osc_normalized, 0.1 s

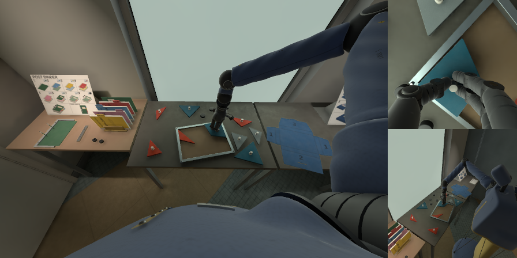R 663 -231 58, -1 1 -100, -71 71 1, 3, tips 0 -13 176, 15 9 177, -15 15 178. Base. Camera 131 -14 767, 60 -6 -80, -11 -99 0

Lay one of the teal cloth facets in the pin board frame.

[0.000, 0.000, -0.020, 0.000, 0.000, 0.000, 1.00, 0.000, 0.000, 0.000, 0.000, 0.000, 0.000, 0.000, 0.000, 0.000, 0.000, 0.000, 0.000]
